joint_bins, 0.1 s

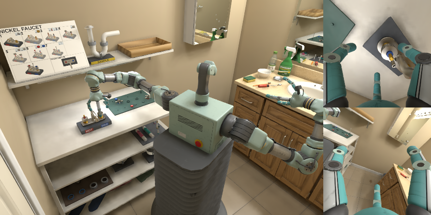R joints 41 46 19 116 -90 100 -134, 398 -249 293, 29 95 -9, 95 -30 -4, 142, tips 0 -82 147, 71 41 147, -71 41 147. L joints 96 79 68 92 -41 -136 -60, -175 648 82, 1 0 -100, -49 -87 0, 106, tips 0 61 147, 53 -31 147, -52 -30 146. Torso joints 248. Base. Camera -793 -466 861, 63 56 -54, 66 -75 -1

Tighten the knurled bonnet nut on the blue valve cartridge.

128 128 128 128 128 128 128 255 128 128 128 128 128 128 128 128 128 127 128 128 130 128 128 126 177 128 127 128 127 129 128 129 129 128 128 128 128 128
